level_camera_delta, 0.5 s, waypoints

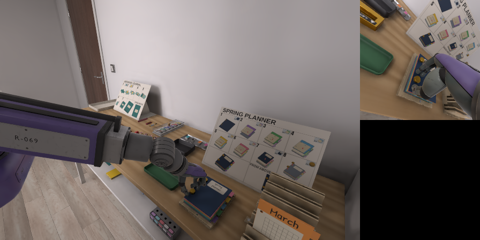R 46 459 455, 7 99 -9, 78 0 63, 32, tips 15 24 122, 23 71 123, 7 71 123, -9 31 78, -18 32 70. Base. Camera 517, 0 38 92, 100 -1 0

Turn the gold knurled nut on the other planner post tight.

R502498498502371501500t500500499i500500500m500500500r500500500l500500500 B500501500
